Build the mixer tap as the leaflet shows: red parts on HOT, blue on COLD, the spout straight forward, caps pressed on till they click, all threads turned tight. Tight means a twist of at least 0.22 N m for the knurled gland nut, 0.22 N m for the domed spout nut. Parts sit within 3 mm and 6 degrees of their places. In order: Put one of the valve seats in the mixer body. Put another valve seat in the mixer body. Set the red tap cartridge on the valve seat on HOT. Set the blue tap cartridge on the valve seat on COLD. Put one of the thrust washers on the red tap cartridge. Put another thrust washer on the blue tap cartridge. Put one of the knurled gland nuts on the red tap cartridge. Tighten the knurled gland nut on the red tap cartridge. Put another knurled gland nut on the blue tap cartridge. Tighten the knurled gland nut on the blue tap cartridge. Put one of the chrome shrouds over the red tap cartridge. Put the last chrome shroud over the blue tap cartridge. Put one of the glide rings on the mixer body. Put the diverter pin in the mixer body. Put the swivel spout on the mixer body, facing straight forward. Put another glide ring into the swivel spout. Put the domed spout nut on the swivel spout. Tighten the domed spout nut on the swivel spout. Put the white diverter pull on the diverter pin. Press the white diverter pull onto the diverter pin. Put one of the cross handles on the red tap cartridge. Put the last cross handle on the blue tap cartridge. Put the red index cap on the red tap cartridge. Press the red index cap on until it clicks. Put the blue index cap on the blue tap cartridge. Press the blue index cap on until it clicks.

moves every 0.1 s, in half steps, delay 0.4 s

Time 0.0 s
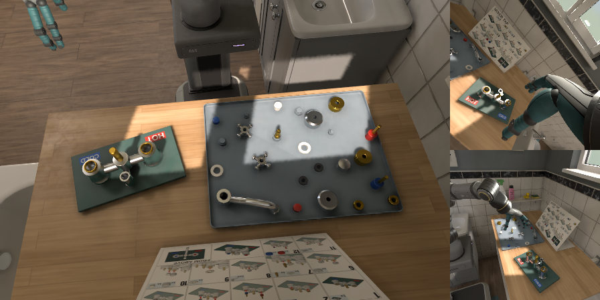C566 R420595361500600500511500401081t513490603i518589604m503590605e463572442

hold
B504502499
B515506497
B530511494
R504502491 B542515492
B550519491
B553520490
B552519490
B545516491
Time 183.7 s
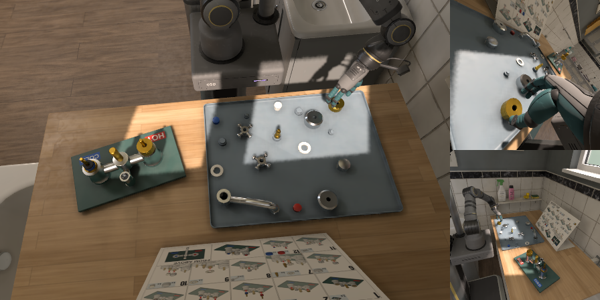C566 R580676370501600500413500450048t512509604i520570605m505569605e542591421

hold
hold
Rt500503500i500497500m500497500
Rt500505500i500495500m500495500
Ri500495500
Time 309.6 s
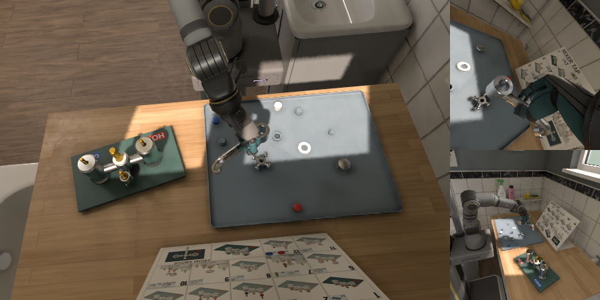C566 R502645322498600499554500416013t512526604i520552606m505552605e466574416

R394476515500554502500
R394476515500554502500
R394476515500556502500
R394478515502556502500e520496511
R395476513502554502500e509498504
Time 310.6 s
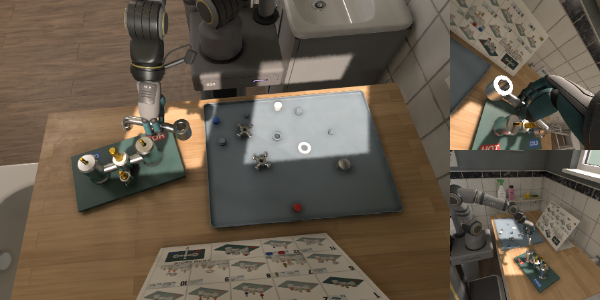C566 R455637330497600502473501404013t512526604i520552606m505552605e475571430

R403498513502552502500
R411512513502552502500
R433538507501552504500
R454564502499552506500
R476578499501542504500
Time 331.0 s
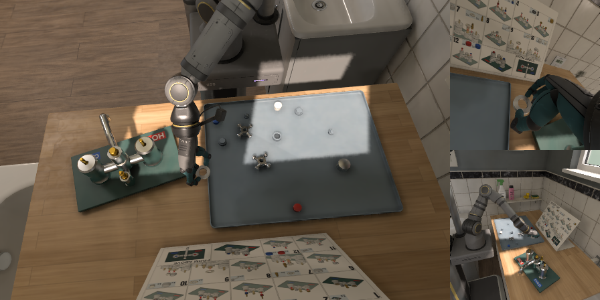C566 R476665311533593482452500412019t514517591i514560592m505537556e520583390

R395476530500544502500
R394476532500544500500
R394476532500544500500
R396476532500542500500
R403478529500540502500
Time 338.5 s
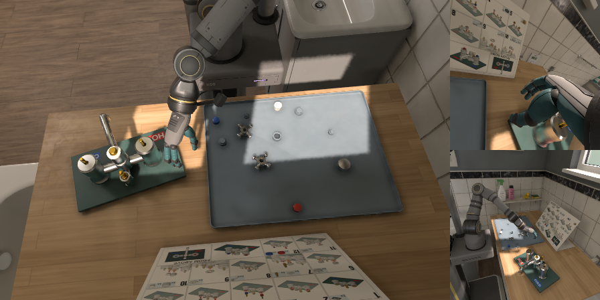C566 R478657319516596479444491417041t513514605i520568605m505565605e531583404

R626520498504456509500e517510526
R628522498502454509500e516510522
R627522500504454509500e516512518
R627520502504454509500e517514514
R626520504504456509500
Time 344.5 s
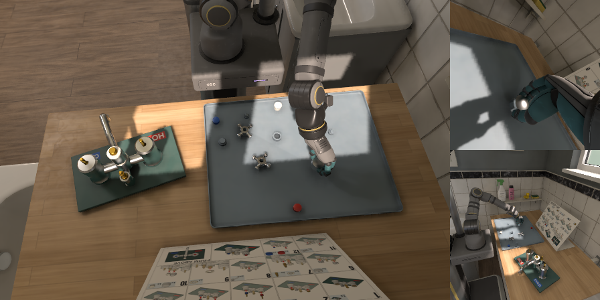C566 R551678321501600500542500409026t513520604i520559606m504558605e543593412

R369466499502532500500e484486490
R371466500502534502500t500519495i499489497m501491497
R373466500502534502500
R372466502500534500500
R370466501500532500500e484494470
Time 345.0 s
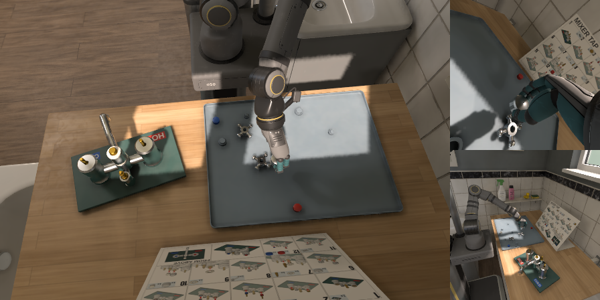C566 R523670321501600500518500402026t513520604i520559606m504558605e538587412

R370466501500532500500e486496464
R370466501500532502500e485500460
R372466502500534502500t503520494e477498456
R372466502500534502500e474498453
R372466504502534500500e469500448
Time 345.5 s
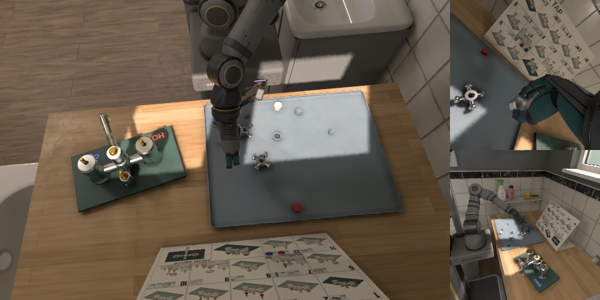C566 R497663322501600500495500400026t512520604i521558605m505558605e534585408

R372466504500532500500e463500445
R372466504500532500500e459502444
R372466504500532502500e454504442
R372466504500534502500e449508443
R374468504500534502500e445512443
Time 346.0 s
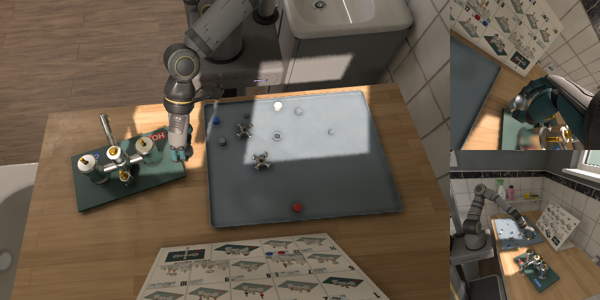C566 R465655323501600500467501406026t513520604i521558605m505558605e527585395

R380482504500532500500e443516444
R395500503500528500500
R428522502500522500500
R463534502500516502500
R487528501
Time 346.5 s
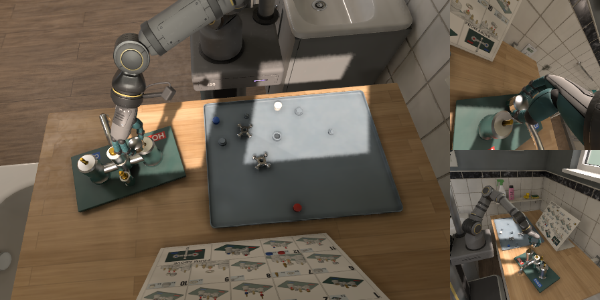C566 R437648324501600500444500417026t513520604i521558605m505558605e515587382

hold
R498504500
hold
hold
hold
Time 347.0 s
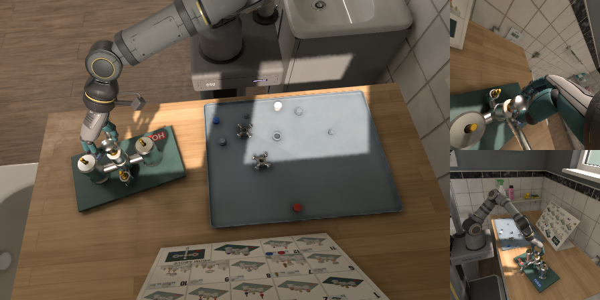C566 R425652325500600500433501425026t513520604i521558605m505558605e510589377

hold
R502500500
hold
hold
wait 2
R498502498
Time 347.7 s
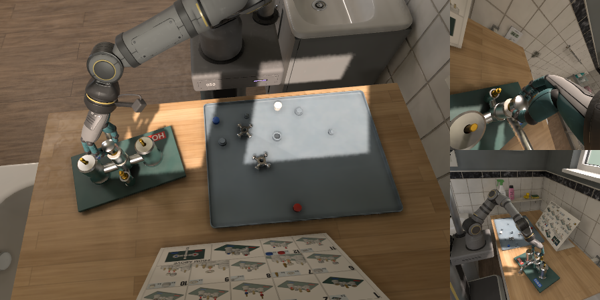C566 R425653325500600500433500425026t513520604i521558605m505558605e510589377

R497504495t503520495i497489497
R497508495
R498512498
R500514500
R500512500
R500510500
R500508500
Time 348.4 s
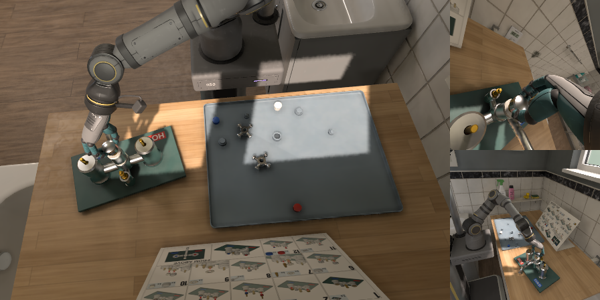C566 R425654324500600500433500426026t514519605i520558605m505558605e510590376

R500506500
R500506498
R500508498
R500500500
hold
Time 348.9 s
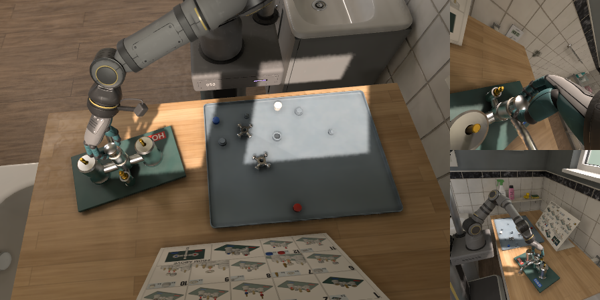C566 R425656325500600500433500426026t514519605i520558605m505558605e509590376

hold
R500500498
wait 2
Rt500514496i499493498m500495498
Rt500503500i500498500m500499500
Rt500499500i500501500m500501500
Rt500499500i500501500m500501500
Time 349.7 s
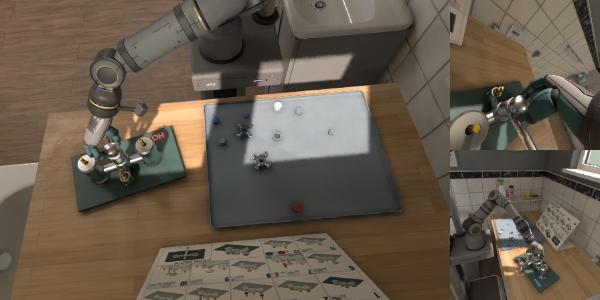C566 R425656324500600500433500426028t513518605i520559605m505558605e509590376

Rt500499500i500502500m500502500
Rt501498500i500503500m500502500
Rt500493500i500507500m500507500
Rm500508500
Rm500506500
Rt499499500i500502500
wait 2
R500496500
R500482500
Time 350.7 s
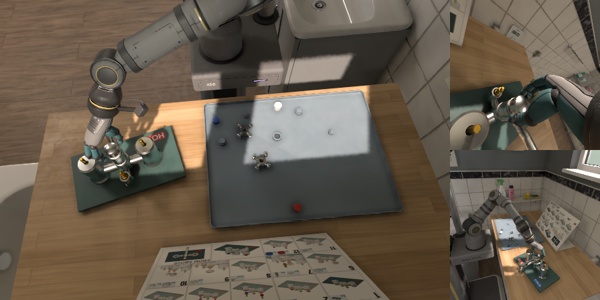C566 R425656324500600500433500425044t513511605i520567605m505568605e509590376

R500462500
R498436500
R498418500
R498408500
R500410500
R500426500e501496504
R500448500
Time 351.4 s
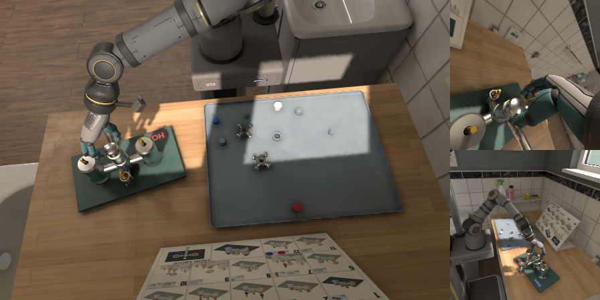C566 R425649324500600500433500425044t513511605i520567605m505568605e510588378

R498472500
hold
hold
hold
R500500498
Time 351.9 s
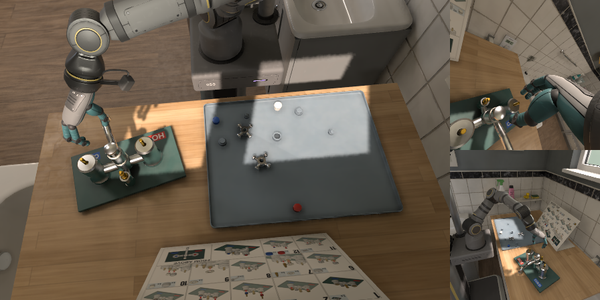C566 R425632324500600500433500425044t513511605i520567605m505568605e511587379

R502496498
R507484495498494502500
R518462492495488505500
R529434488492480508500
R542408487490474510500
R549388493487468511500e509462561
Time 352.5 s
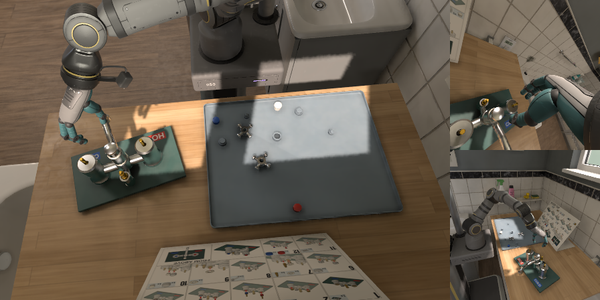C566 R425631324500600500434500425044t513511605i520567605m505568605e511587380

R551376501485464513500e503456577
R548370513483460513500e493452587
R539372525481458512500e477452591
R525384536483456511500e460454594
R505406542486456507500e441460589
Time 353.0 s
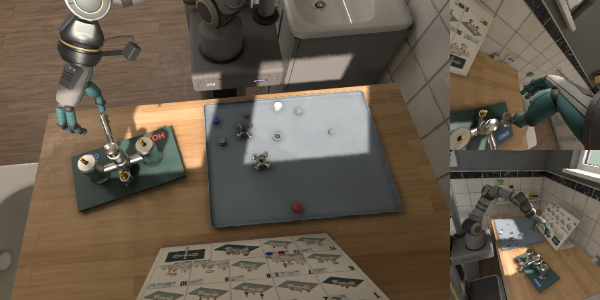C566 R434610322492599491451488414044t513511605i520567605m505568605e513580391

R484436544489458504500e423468579
R465470537494460501500e408476563
R451506526500460498500e398486543
R442542510509462498500
R444574494515462499500
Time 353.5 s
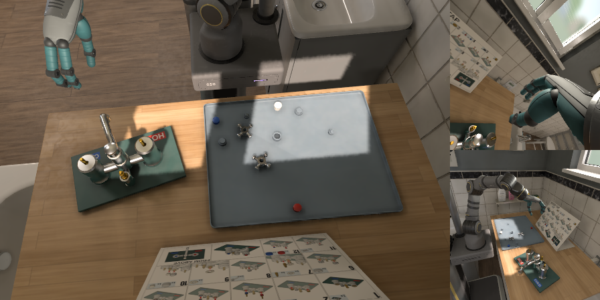C566 R439586329490596475483474405044t513511605i520567605m505568605e505570411

R451598481520464501500e402516478
R461614473525464499500e415522458
R475626468530466503500e429526441
R485628466532466505500e442530438
R494616470529470507500e458530439
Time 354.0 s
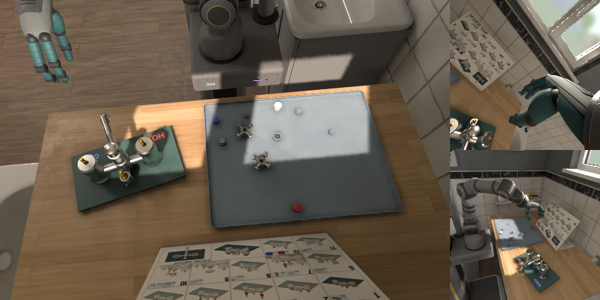C566 R428595332498598479512480403044t513511605i520567605m505568605e481570416

R500600473527472506500e470528442
R505582479523478505500e480524450
R505562485519482506500e488518460
R504542491511488505500e496512474
R503522495505494503500
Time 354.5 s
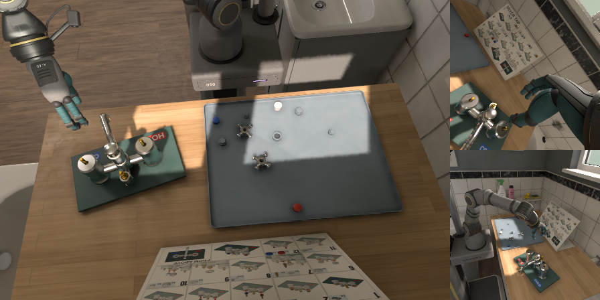C566 R424622326498600502536502407044t513511605i520567605m505568605e469576403

hold
hold
R500498500
hold
hold
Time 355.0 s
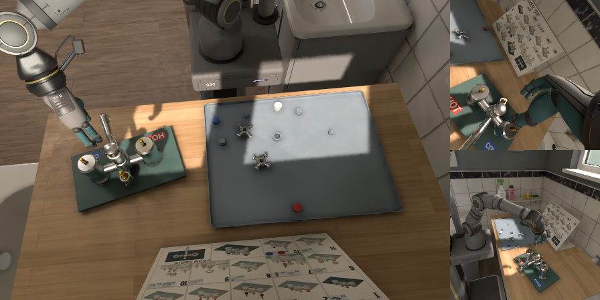C566 R425631324495599511544512411044t513511605i520567605m505568605e467579397

R500506500
R500520498
R500540498
R500560498
R500574500
R502582500
R502576500
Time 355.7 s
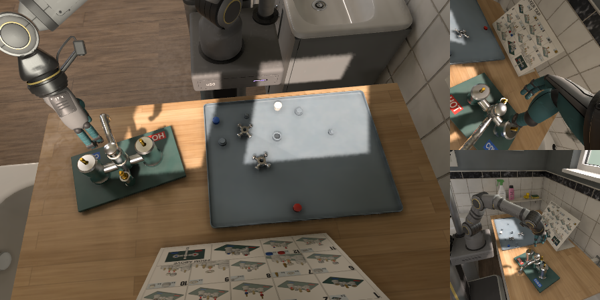C566 R425633324494599510544512411044t513511605i520567605m505568605e467579397

R502564498
R500548498
R500538500
R500524500
R500512500
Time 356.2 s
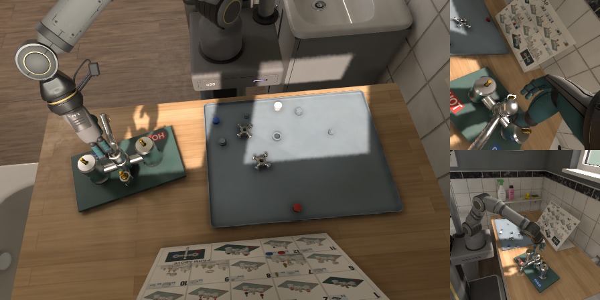C566 R425650324495599511544512411044t513511605i520567605m505568605e465580396

hold
Rt500501500i500499500m500499500
Rt500506500i500495500m500495500
hold
Ri500495500m500495500
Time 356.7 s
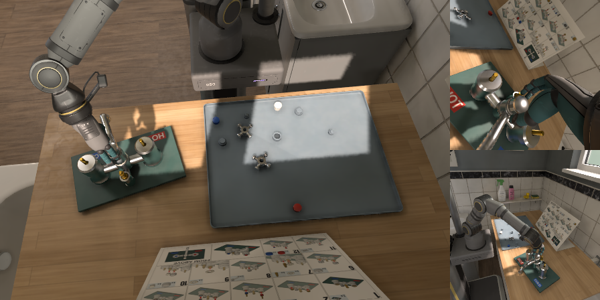C566 R425656324495599510544512411044t513511605i520567605m505568605e464581395

Rt500506499i500494500m500495500
Rt500505499i500495500m500495500
Rt500501500i500494500m500495500
Rt500502500i500498500m500499500
Rt501509499i499496499m500497499
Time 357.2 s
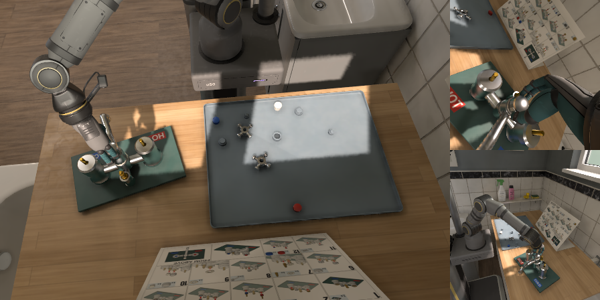C566 R425656324494599510544512411032t513517605i520561605m505562605e464581395

Rt501516496i499494498m500495498
Rt501518495i499492498m500493497
Ri499492498
Rt501518495i499490497m500491497
Ri499490498
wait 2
R500500498502542500500
R498500498502586500500
R498500500500618500500
R498500500500626500500
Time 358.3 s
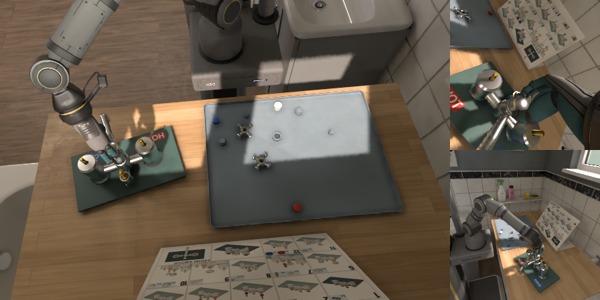C566 R425656324495599510544512411027t513519604i521558606m505559605e464581395

R498500500500624500500
R498500500500622500500
R498500502500622500500
R498500502500622502500t504518496
R500500502502624502500
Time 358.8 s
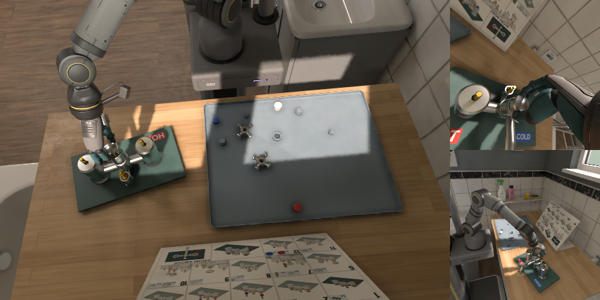C566 R425657324505599512466513407027t512519604i521558606m505559605e476575398

R500500502502626502500
R500500502503626503500
R500500500504628501500
R500500500504628501500
R500500500502628500500
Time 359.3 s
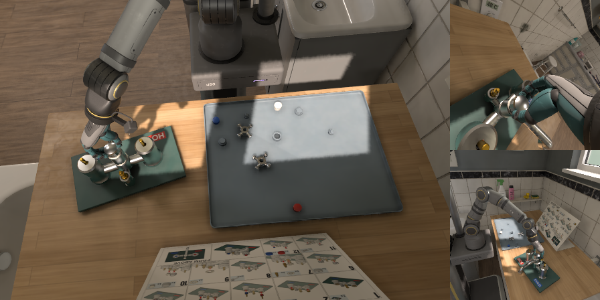C566 R425657324513599502405513472027t513519605i521558606m505559605e489577389

R502500500502628500500
R502500500502628500500t503516496i498492498m500493498
R502500500502628498500t501507499i499497499m500497499
R502500500502624498500t500499500i501500500m500500499
R502500500502590498500t501498500i501501500m500501500
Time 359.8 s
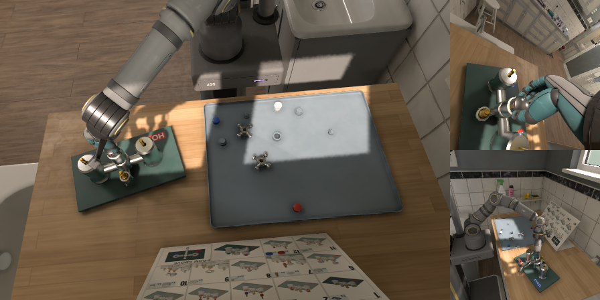C566 R425656324509599491425513564027t512519605i521558606m505559605e492591372

Rt501498500i500501500m500501500
R502502500500478498500t501498500i499502500m500501500
R500500500500418498500t500495500i499505500m500504500
R498500500500378498500t500497500m500504500
R498498500500362500500
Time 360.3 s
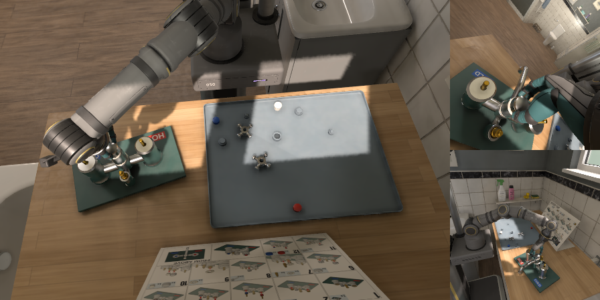C566 R425656324500599488492512599032t512517605i521560606m505562605e480605364

R498498500500358500500i500501500m500499500
R500498498500358500500t501501500m500499500
R502500498502358500500i500499500
R503502497500358502500
R503500497500358502500
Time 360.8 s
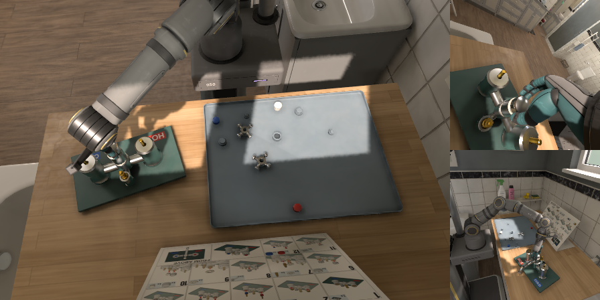C566 R424656324510599492422513561039t512514605i520565606m505565605e492590373

R500498498498362500500
R500498498500366500500
R498496498498372502500
R498496498498374502500
R498496498498372500500
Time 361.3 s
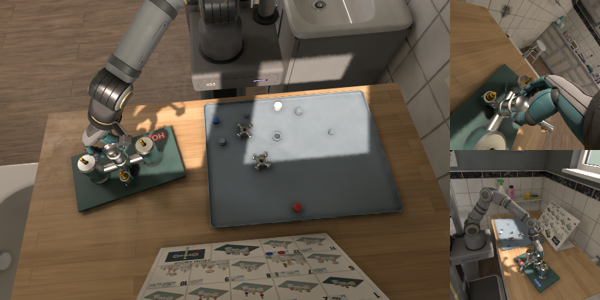C566 R425657324512599506410513459037t513515605i520564606m505565605e488576391

R500498498498366498500
R503498497497362497500
R502498498497360497500
R502498498497358497500
R502498500498358498500
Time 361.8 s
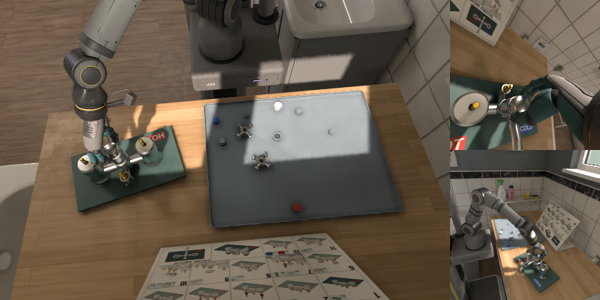C566 R425657324501599514485514402037t513515605i520564606m505565605e474576397

R500500502500358498500
R499500504500360498500t500505500i500494500m500495500
R499500504502360498500t500506500
R501500504502378498500i500493500m500495500
R502500502502422498500t500501500i500498500m500495500
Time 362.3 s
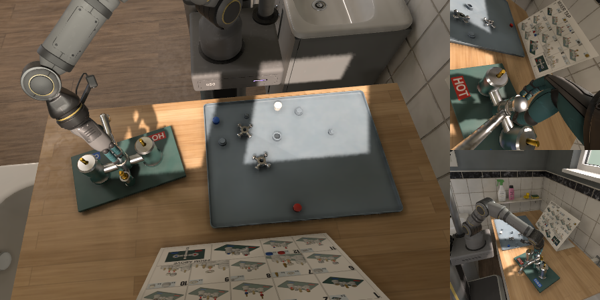C566 R425656324489599507580513441037t513515605i520564606m505565605e458588390

Rm500497499
Rt500507498i499494498
Rt500514497i499490498m500496498
Rt501519495i499488497m500493498
R500500500500518500500
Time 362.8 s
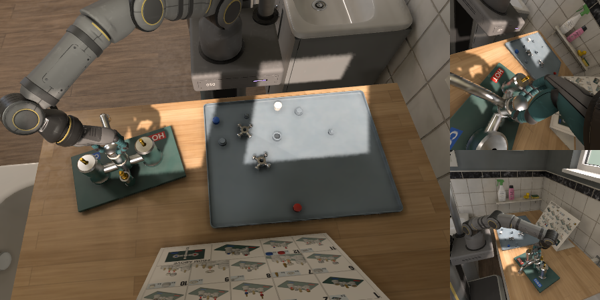C566 R425656324488599498598512514030t513517605i521560606m505559606e453603380

R500500498500562500500i498489497
R498500498500604500500
R498500498500632500500
R498500498500640500500
R498500498500642500500
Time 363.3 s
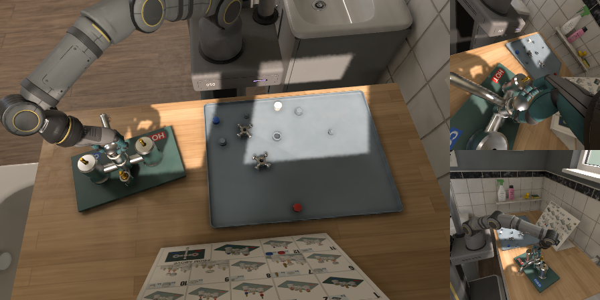C566 R425657324488599500599512501027t512519604i521559606m505558605e453600382

R498500498498640500500
R498500498500640500500
R498500498500640500500t504518496
R498500500500638502500
R498500500500634502500
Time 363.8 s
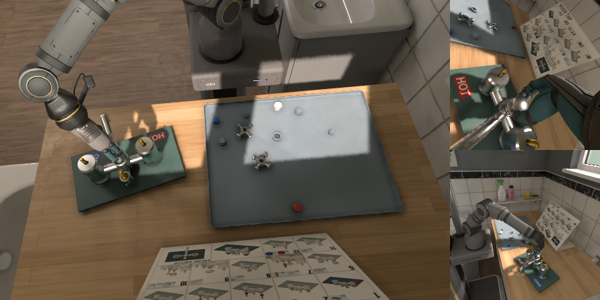C566 R425657324494599511550513415027t511519604i521558606m505558605e462583394

R498502500500628502500
R500502498500624502500
R500502498500626502500
R500502500502630502500t505518495e567522439
R500500500502634502500
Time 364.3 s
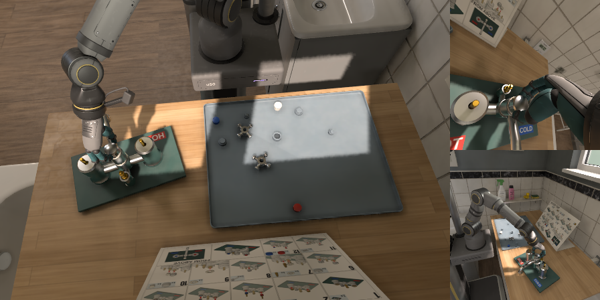C566 R425657324507599511450513414027t512519605i521559606m505559605e478575398

R500500500503638503500
R500500498503640503500
R500500498503640503500
R500500498504640501500
R500500498504640501500t504515496i499491498m500494498
